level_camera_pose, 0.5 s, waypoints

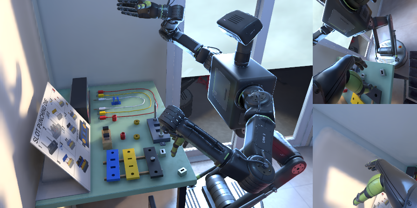R -116 252 1208, -72 -17 -67, -68 -2 73, 96, tips 15 -12 123, 21 106 124, 4 106 125, -13 107 122, -28 104 102. L 84 677 786, -17 98 6, -53 -4 -84, 53, tips 15 -13 125, 24 -81 125, 6 -81 125, -10 -40 67, -21 -39 60. Camera 815, 0 52 85, 100 0 0
R471563552428483433432498573096t500500500i500500500m500500500r500500500l500500500 L521669447483598506447496416053t500500500i500500500m500500500r500500500l500500500

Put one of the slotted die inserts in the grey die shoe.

L527686446500600500419500442053
